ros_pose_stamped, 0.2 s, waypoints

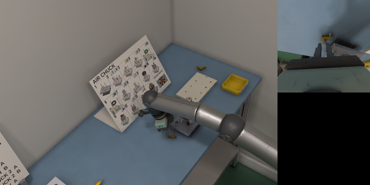R 615 259 45, -22 -26 -94, 76 -64 0, 15. Base. Camera -197 790 1256, 64 -31 -70, -51 -85 -9
pose: {position: {x: 0.6149, y: 0.2589, z: 0.0447}, orientation: {x: 0.893, y: 0.415, z: -0.158, w: 0.074}}
gripper: {position: 0.0150}
base: {forward: 0.0000, left: 0.0000, turn_left: 0.000}

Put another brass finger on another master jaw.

pose: {position: {x: 0.6139, y: 0.2569, z: 0.0277}, orientation: {x: 0.893, y: 0.415, z: -0.158, w: 0.074}}
base: {forward: -0.0001, left: 0.0001, turn_left: 0.000}
